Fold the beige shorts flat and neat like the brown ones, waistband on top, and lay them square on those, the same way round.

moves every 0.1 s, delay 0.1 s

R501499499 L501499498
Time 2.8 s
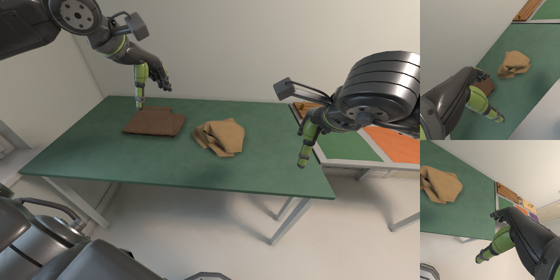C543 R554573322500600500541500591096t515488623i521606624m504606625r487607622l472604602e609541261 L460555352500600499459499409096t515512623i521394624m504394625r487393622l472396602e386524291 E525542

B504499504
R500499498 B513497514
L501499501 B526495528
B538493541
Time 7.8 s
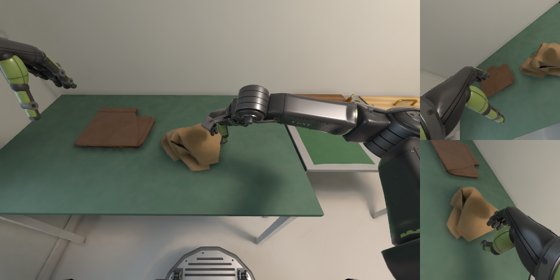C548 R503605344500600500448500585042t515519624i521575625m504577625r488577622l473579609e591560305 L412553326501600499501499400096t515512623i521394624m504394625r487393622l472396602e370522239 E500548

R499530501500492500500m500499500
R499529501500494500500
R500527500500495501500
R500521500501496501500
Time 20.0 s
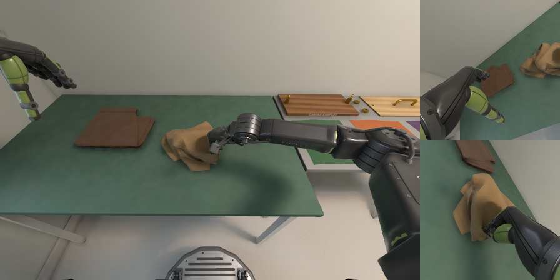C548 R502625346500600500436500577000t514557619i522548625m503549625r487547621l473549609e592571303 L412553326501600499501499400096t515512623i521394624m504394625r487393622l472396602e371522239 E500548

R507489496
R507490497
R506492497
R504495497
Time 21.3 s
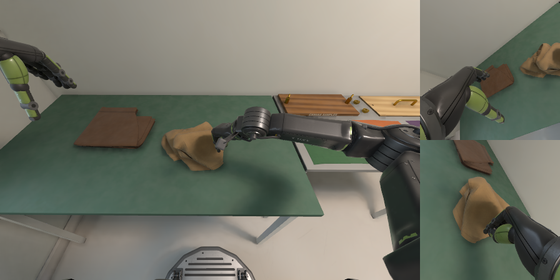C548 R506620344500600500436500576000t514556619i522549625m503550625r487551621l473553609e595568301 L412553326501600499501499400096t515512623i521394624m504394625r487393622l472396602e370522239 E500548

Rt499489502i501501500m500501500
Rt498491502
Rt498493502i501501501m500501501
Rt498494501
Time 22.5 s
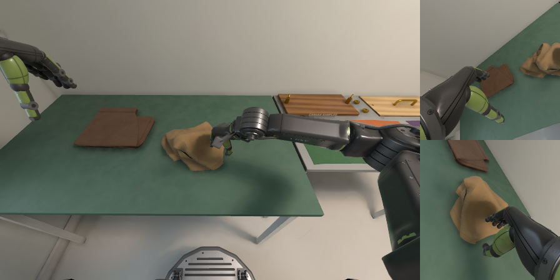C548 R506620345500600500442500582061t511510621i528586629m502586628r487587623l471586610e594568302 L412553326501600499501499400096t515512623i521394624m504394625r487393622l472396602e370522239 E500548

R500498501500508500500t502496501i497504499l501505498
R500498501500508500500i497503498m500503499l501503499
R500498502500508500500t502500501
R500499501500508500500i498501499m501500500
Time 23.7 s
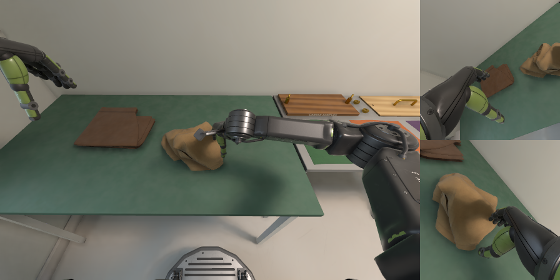C548 R505619348500600500475500597073t515502624i521591625m504591626r487591622l472593608e587569305 L412553326501600499501499400096t515512623i521394624m504394625r487393622l472396602e370522239 E500548

R501502502500508500500
R501506502500508500500
R500510501500507500500
R500511501500506500500
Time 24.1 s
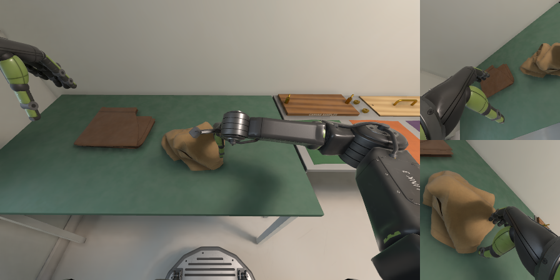C548 R505621349500600500487500599073t515503624i521591625m504591626r487591622l472593608e584571306 L412553326501600499501499400096t515512623i521394624m504394625r487393622l472396602e371522239 E500548

R501509501501505500500
R501507501501504500500
hold
R501500499
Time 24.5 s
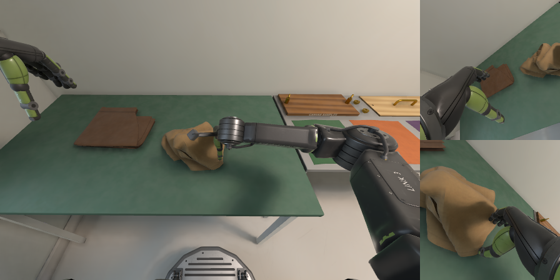C548 R505625350500600500493500600073t515503624i521591625m504591626r487591622l472593608e582573307 L412553326501600499501499400096t515512623i521394624m504394625r487393622l472396602e371522239 E500548

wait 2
R501500499
R501502500
R501504500501500500500
R500505499
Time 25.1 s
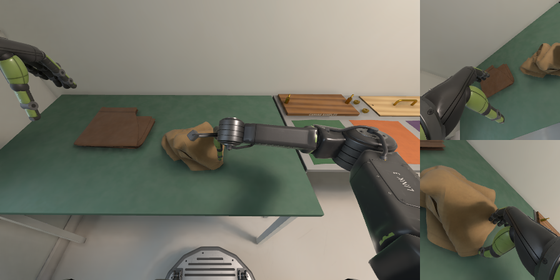C548 R505626350500600500493500600073t515503624i521591625m504591626r487591622l472593608e582574307 L412553326501600499501499400096t515512623i521394624m504394625r487393622l472396602e371522239 E500548

R500505499501500500500
R501505500501500500500
R501505500501499500500
R501505499501499500500
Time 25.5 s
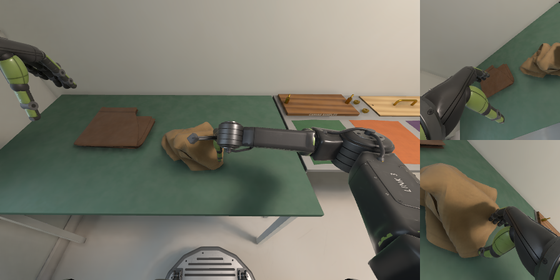C548 R505628350500600502493498600073t515503624i521591625m504591626r487591622l472593608e582575306 L412553326501600499501499400096t515512623i521394624m504394625r487393622l472396602e371522239 E500548

R501505499501500500500
R501505499
R501504499
R501504499
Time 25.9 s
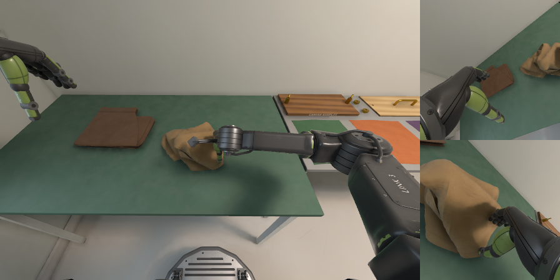C548 R505631350500600503493497600073t515503624i521591625m504591626r487591622l472593608e582576306 L412553326501600499501499400096t515512623i521394624m504394625r487393622l472396602e371522239 E500548

R501505499
R501505499
R501505499
R500505499
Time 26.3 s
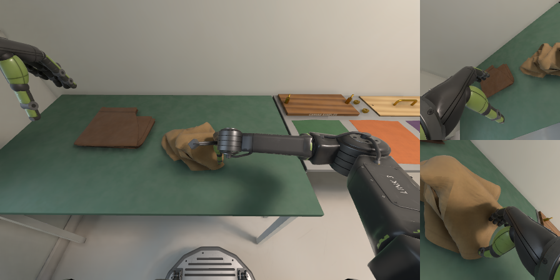C548 R505633350500600503493497600073t515503624i521591625m504591626r487591622l472593608e582578306 L412553326501600499501499400096t515512623i521394624m504394625r487393622l472396602e371522239 E500548

R500506499i500499501
R501506499
R501506499
R501499499500500500500
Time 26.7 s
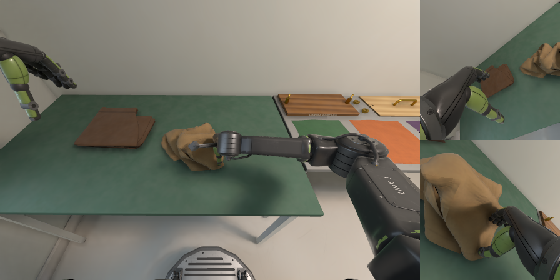C548 R504635350500600504493496600073t515503624i521591626m504591626r487591622l472593608e582579306 L412553326501600499501499400096t515512623i521394624m504394625r487393622l472396602e371522239 E500548

hold
Ri501500500
hold
Ri501500499
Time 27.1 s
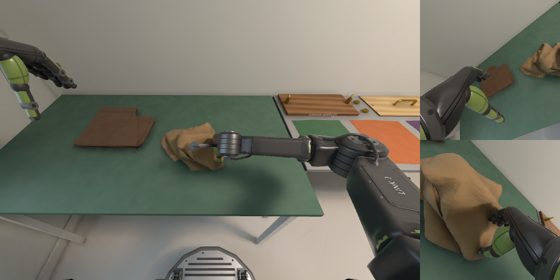C548 R504635350500600504493496600073t515503624i521591626m504591626r487591622l472593608e582579306 L412553326501600499501499400096t515512623i521394624m504394625r487393622l472396602e371522239 E500548

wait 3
Rm500500499
hold
R501500499
R501501499i500500501
R501502499m500500501
R501502499
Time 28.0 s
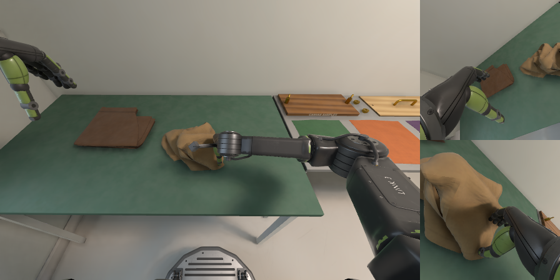C548 R504635350500600504493496600073t515503624i521591625m504591625r487591622l472593608e582579306 L412553326501600499501499400096t515512623i521394624m504394625r487393622l472396602e371522239 E500548

R501503499
hold
Ri500499500
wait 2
Rt500504500i500496500m500495500r500496500l500495501
hold
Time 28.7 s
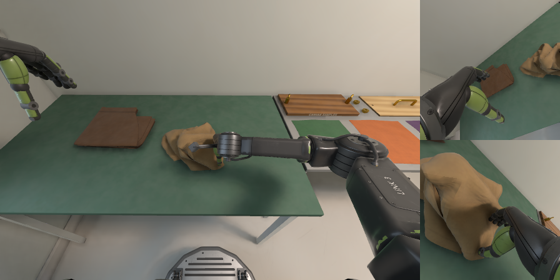C548 R504636350500600505493495600073t515503624i521591626m504590625r487591622l472592608e582579306 L412553326501600499501499400096t515512623i521394624m504394625r487393622l472396602e371522240 E500548

R501503499t500504500i500496500m500495500r500496500l500494501
R501503499t500504500i500495500m500495500r500496500l500495500
Rt500504500m500495500r500496500l500495500
Rt500504500i500495500m500495500r500495500l500496500
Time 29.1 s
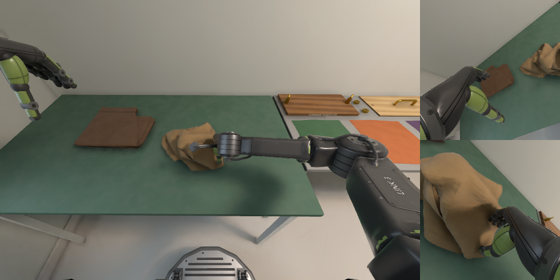C548 R504636351500600505493495600064t515507624i521588625m504585625r488585622l473583609e582579305 L412553326501600499501499400096t515512623i521394624m504394625r487393622l472396602e371522239 E500548

R501504498t500504500i500494500m500495500r500495500l500496500
Rt500504500m500495500r500495500l500496500
R501503498t500504500i501494500m500495500r500495500l500496500
Rt500504500i501494500m500495500r500495500l500496500
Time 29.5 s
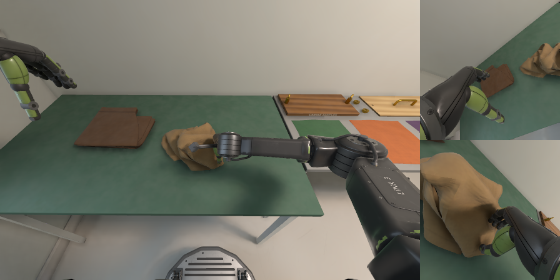C548 R504636351500600505493495600057t515511624i520585625m504582626r488579622l472578609e582579305 L412553326501600499501499400096t515512623i521394624m504394625r487393622l472396602e371522240 E500548

Rt500504500m500495500r500494500l500495500
R501504498t500505500i500494501m500494500r500494500l500496500
Rr500494500l500495500
Rt500505500i500495500m500494500r500494500l500495500
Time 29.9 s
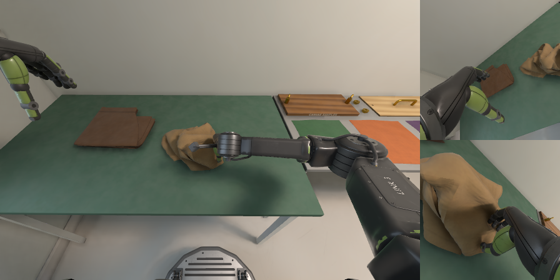C548 R504636351500600505493495600049t515515624i521582626m504577626r488572622l472573609e582579306 L412553326501600499501499400096t515512623i521394624m504394625r487393622l472396602e371522240 E500548

Rt500505500i500495500m500494500r500494500l500495500
R502504497t500505500i500495500m500494500r500494500l500495500
Rt500505500i500495500m500494499r500494500l500495500
Rt500505500i500495500m500493499r500494499l500494500
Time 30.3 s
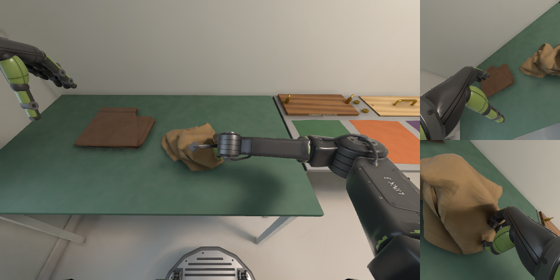C548 R504636351500600505493495600041t515520625i521579626m504573626r488564622l472566609e582579305 L412553326501600499501499400096t515512623i521394624m504394625r487393622l472396602e371522240 E500548

Rt500506500i500494500r500494499l500494500
R501503498t500506500m500494500r500494500l500494500
Rt500506500i501494500m500495500l500494500
R502504498t500507500i501494500m500494500r500495500l501494500
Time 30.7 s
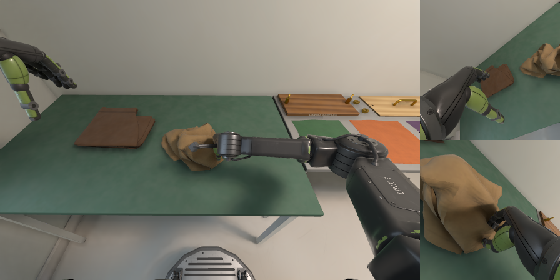C548 R504636351500600505493495600031t515525625i520575626m504568626r488557622l472558609e582579306 L412553326501600499501499400096t515512623i521394624m504394625r487393622l472396602e371522240 E500548

Rt500507499i501494499m500494499r500494500l501494500
Rt500508499i500493499m500493499r500494500l500494500
Rt500507499m500493499r500494500l500495500
Rr500495499
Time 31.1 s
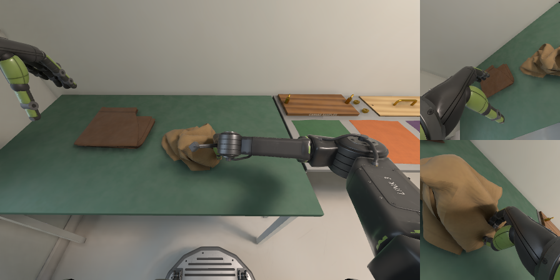C548 R504636351500600505493495600020t516531625i521570625m504563626r487551622l472551610e582579305 L412553326501600499501499400096t515512623i521394624m504394625r487393622l472396602e371522240 E500548

R501503498t499506499i500496500m500497499
Rt499507499i500496500m500499499
Ri500495500
Rt500507500i500499500
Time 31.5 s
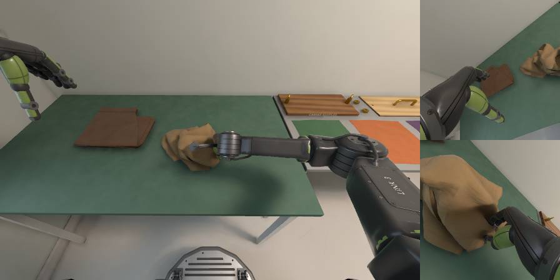C548 R504636351500600504493496600016t515534625i521569626m504562625r487547621l472549610e582579306 L412553326501600499501499400096t515512623i521394624m504394625r487393622l472396602e371522239 E500548

Rt500503499i500498499r500507500l500504500
Rt501515495i500491498m500495499r500511500l500512500
Rt503526489i500485496m500491497l500510500
Rt504532485i500481495m500489496
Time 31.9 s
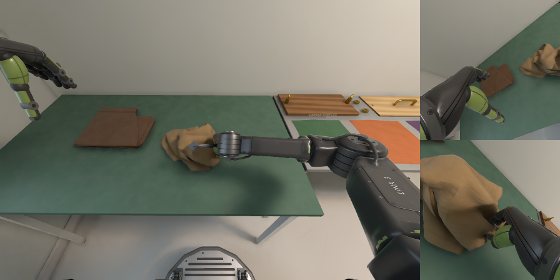C548 R504636351500600504493496600010t515539624i521567625m504562626r487555621l472556610e582579306 L412553326501600499501499400096t515512623i521394624m504394625r487393622l472396602e371522240 E500548

R501504498t503528486m500490496
Rt503526487
hold
hold
R502503498
hold
R501504498
hold
hold
hold
hold
R501503498
hold
hold
hold
hold
R501504498
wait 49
R502499498 L503502500t500490501i500510501m500511500r500511500l500508504
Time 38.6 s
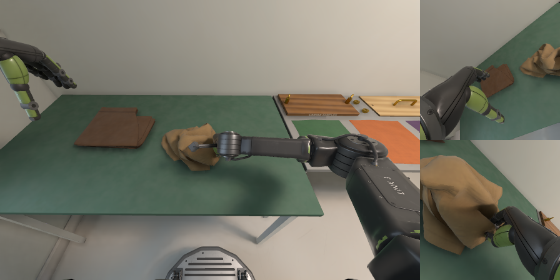C548 R504636351500600505493495600006t516542623i521565625m504562625r487558621l472559610e582579306 L412553326501600499501499400096t515512623i521394624m504394625r487393622l472396602e371522240 E500548

R503494498498499500500 L504505501t500489501i500512501m500512500r500512500l500509505
R504488499r500499500 L506509502t500488501i500512500m500512500r500512500
R504483499499499500500 L508512502t500495500i500504500m500505500r500505500
R505479499499498500500 L510514501t500496500m500501500r500503500l501503501
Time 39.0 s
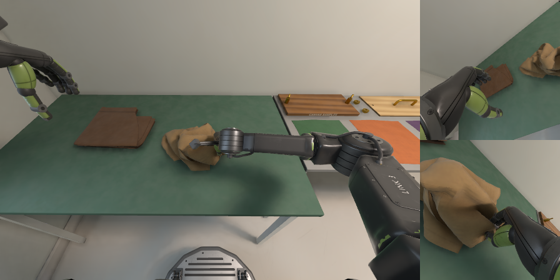C548 R505632350500600503492497600004t516544623i521564625m504561625r487558621l472559610e583577305 L414556326501600499501499400077t515499625i521408625m504407625r488407622l472404607e371522240 E500548

R506477499 L510515502501500501500t500490501i500505501m500502500
R507478498500498500500 L510514503t500497500i500502500m500501500r500501500
R509479499500498500500 L511514503501499500500t500493500i500504500m500503500
R510480499500498501500 L511514503500498500500t500504499i500498499m500501500l500501501
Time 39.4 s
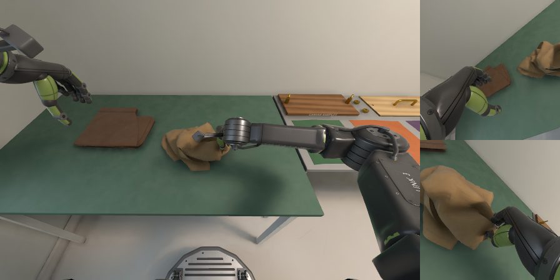C548 R508623350500600502489498599004t516544623i521564625m504561625r487557621l472559610e586572305 L418563328500600500501500400068t515493625i521411626m504409625r488408622l473407608e371521242 E500548

R510481498501498501500 L511513503500498500500
R512482497501498500500 L511513504500498500500l500501500
R513482498501498500500 L511513504500497500500i500499500l500499500
R514482498500497500500 L511513503501497500500
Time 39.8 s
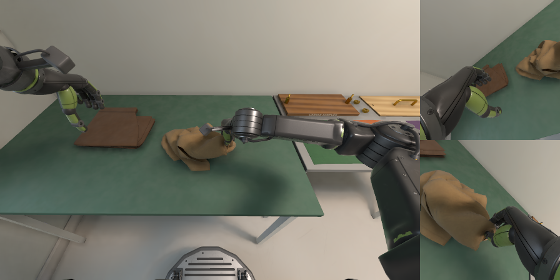C548 R512615349500600504486496599004t516544623i521564625m504561625r487557621l472559610e591568304 L422570330500600499504499400072t515496624i521409625m504410625r488408622l473410609e373518246 E500548

R516483497500497500500 L511512503501498500500
R517483496501498501500 L511512504500498500500
R517484497501498501500 L511512504500497500500
R519484497501498500500 L511512504500497500500
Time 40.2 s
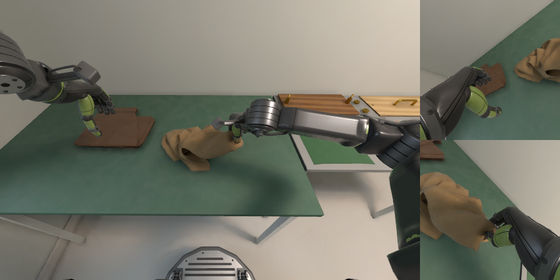C548 R519608348499600505482495598004t516544623i521564625m504561625r487557621l472559610e598564300 L426576332500600500508500400072t515496624i521409625m504410625r488408622l473407608e377514251 E500548

R520485496501498500500 L511511504500497500500
R521486495500497500500 L511511505501498500500
R522486496500497500500 L511510505501498500500
R524486496501498501500 L511510505500497500500
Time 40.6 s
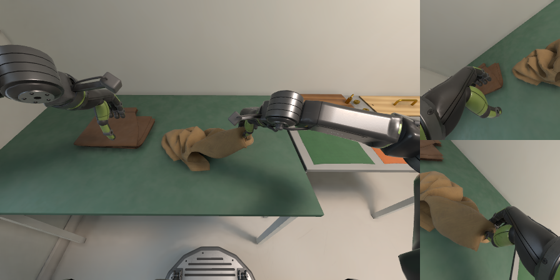C548 R528602347499600505478494597003t516544623i521564625m504561625r487557621l472559610e605560294 L431582334500600500512500401072t515496624i521409625m504410625r488408622l473407608e381510257 E500548

R524488496501498501500 L511510505500497500500
R523490496500498500500 L510509504500498500500
R521491496500498500500 L509507503501498500500
R517492496 L507505503
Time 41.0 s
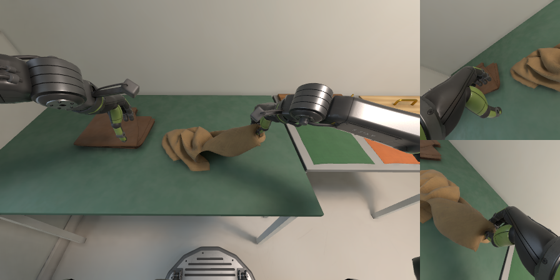C548 R538598346498600506475493597003t516544623i521564625m504561625r487557621l472559610e613558286 L435586337500600500516500401072t515496624i521409625m504410625r488408622l473407608e386508264 E500548

R512494497501499500500 L505503502500499500500
R506497498 L502501500
hold
hold
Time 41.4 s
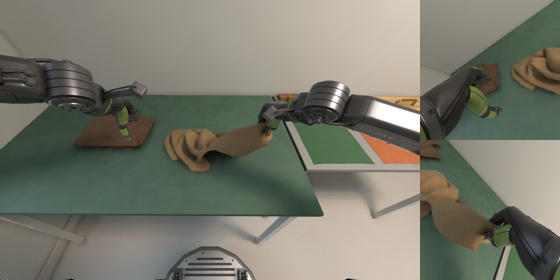C548 R542596345498600507474492596003t516544623i521564625m504561625r487557621l472559610e617557281 L437588338500600500517500402072t515496624i521409625m504410625r488408622l473407608e388507268 E500548

hold
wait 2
R499499499 L500498498
hold
hold
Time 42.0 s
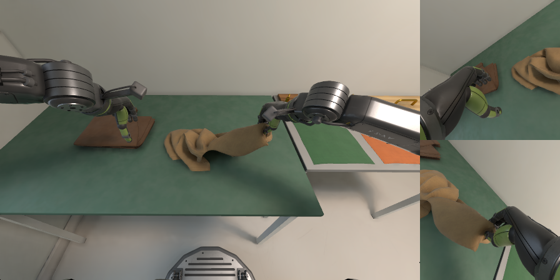C548 R542596345498600507474493596003t516544623i521564625m504561625r487557621l472559610e617557281 L437588338500600500517500401072t515496624i521409625m504410625r488408622l473407608e388507267 E500548

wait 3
L499499499
L497498499501499500500
L493496500501498500500
L487494500501497500500
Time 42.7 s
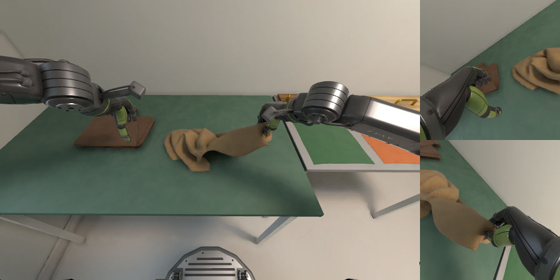C548 R542596345498600507474493596003t516544623i521564625m504561625r487557621l472559610e617557281 L436587337500600500518501402072t515496624i521409625m504410625r488408622l473407608e388507267 E500548

L482492500502495500500
L478490499503494500500
L474489498503493500500e490502482
L470488497503492499500e490502479
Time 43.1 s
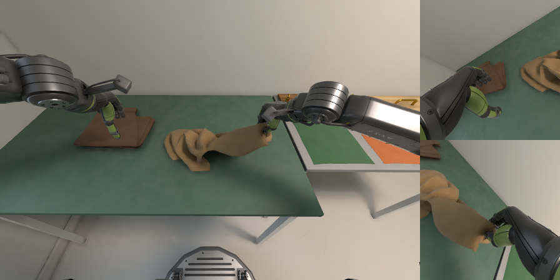C548 R542596345498600507474493596003t516544623i521564625m504561625r487557621l472559610e617557281 L428584338500600504526504403072t515496624i521409625m504410625r488408622l473407608e384508262 E500548

L468488496503491499500e488505477
L466489494503491499500e487509476
L465491493502491498500e486512475
L465493491502490497500e485515475
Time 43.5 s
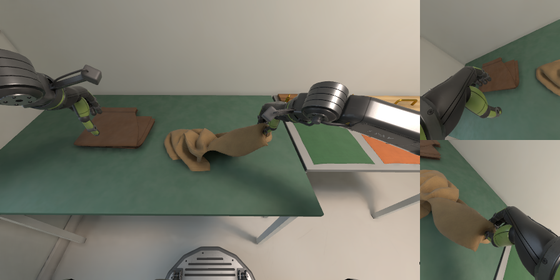C548 R542596345498600507474493596003t516544623i521564625m504561625r487557621l472559610e617558281 L413579336501600508539507408072t515496624i521409625m504410625r488408622l473407608e378511251 E500548

L467495490502490495500e485519475
L470498489502491495500e485522476
L474502488501492494500
L479506489501493493500
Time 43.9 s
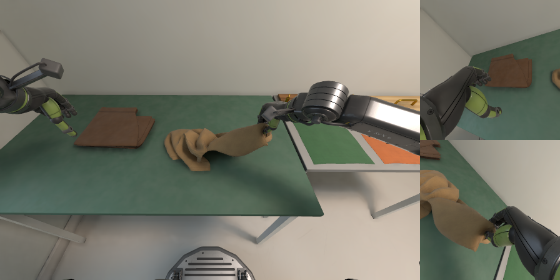C548 R542596345498600507474493596003t516544623i521564625m504561625r487557621l472559610e617558281 L400578333508599511552506415072t515496624i521409625m504410625r488408622l473407608e372520240 E500548

L483511491500494492500e487534486
L489515494499494492500e487539492
L496519497499496491500e490541499
L503523501498497491500e492542506
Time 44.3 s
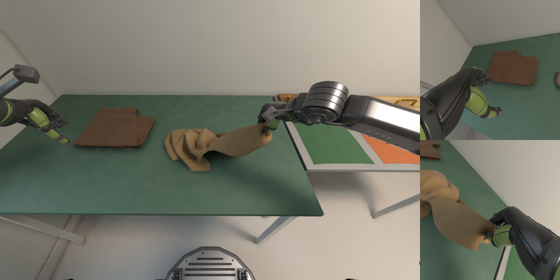C548 R542596345498600507474493596003t516544623i521564625m504561625r487557621l472559610e617558281 L394584330519597513560498420072t515496624i521409625m504410625r488408622l473407608e366535234 E500548

L510528505497498491500e493544513
L518530509496499492500
L526528513496501494500e501542530
L534526515495503495500e505536535
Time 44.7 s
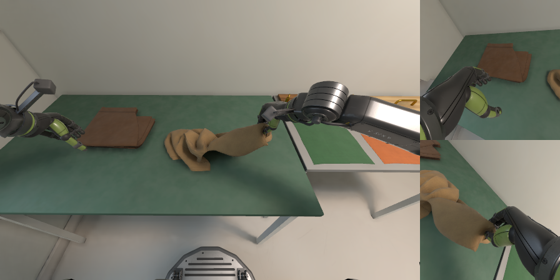C548 R542596345498600507474493596003t516544623i521564625m504561625r487557621l472559610e617558281 L400597333532594508560487421072t515496624i521409625m504410625r488408622l473407608e363554240 E500548

L540519517496505497500e508528538
L543514516497506500500e513522543
L543509515497507503500e514515542
L543504515498508504500e517508543
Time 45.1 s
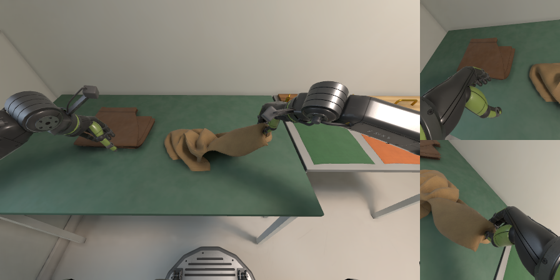C548 R542596345498600507474493596003t516544623i521564625m504561625r487557621l472559610e617557281 L418605340535594500553480418072t515496624i521409625m504410625r488408622l473407608e367567256 E500548

L541501513499508506500e518501541
L539498511500508507500e520498539
L536495510501507508500e520494536
L532494509502507509500e521491533
